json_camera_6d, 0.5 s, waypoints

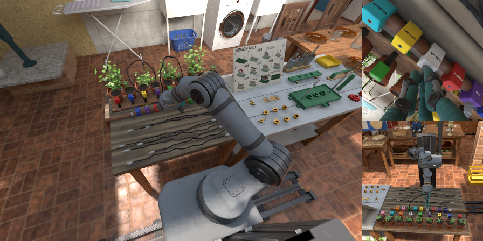R -102 -120 964, -21 -8 97, 12 99 10, 10. Base. Head -17 54. Camera 789, 0 -59 -81
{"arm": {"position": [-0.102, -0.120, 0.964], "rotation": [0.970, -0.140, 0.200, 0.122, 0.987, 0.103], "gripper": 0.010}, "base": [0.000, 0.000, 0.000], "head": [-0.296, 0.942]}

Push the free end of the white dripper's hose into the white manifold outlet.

{"arm": {"position": [-0.102, -0.120, 0.963], "rotation": [0.970, -0.139, 0.201, 0.122, 0.988, 0.095], "gripper": 0.027}, "base": [0.000, 0.000, 0.000], "head": [-0.295, 0.942]}
